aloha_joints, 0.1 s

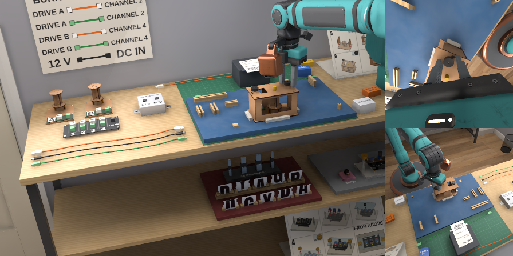R joints -36 0 102 0 78 -110, 541 353 122, 0 0 -100, -56 -83 -1, 33. Camera -995 382 808, 86 17 -48, 15 -99 -8
[-0.634, 0.000, 1.774, 0.000, 1.358, -1.919, 0.30]

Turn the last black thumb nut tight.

[-0.632, 0.002, 1.771, 0.004, 1.363, -2.523, 0.30]
